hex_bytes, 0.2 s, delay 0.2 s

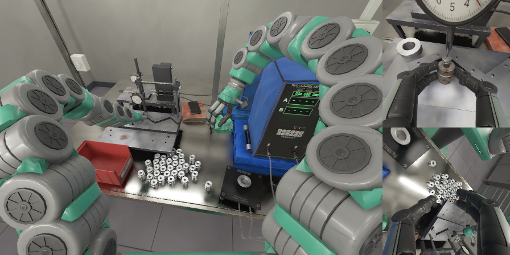R 98 428 484, -40 87 -30, -71 -50 -50, 39, tips 0 -29 146, 12 27 147, -12 27 147. L -296 610 745, 6 63 77, 100 -1 -6, 26, tips 0 22 145, 12 -20 146, -12 -21 146. Camera 1497, 0 68 73, 100 0 0

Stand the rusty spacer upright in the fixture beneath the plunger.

801800800800800800B1080080080080080080080080080081280084E7F7959807EA6800800800800800800800800800
